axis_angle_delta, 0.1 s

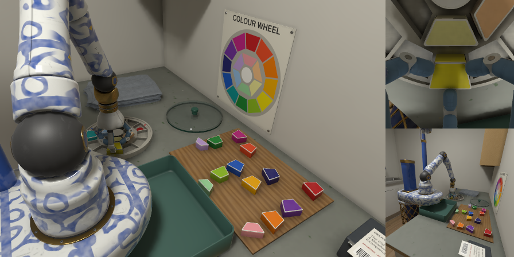R 234 342 36, -2 -3 -100, 61 -80 1, 39, tips 0 -28 133, 24 14 133, -23 14 133. Base. Camera 71 -413 614, 45 69 -56, 85 -53 3

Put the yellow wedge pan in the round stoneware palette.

position: 0.0 0.0 -0.6; gripper: 2.5; thumb: 0.0 0.7 -0.3; index: -0.7 -0.7 -0.4; middle: 0.5 -0.3 -0.2
base: 0.0 0.0 0.0
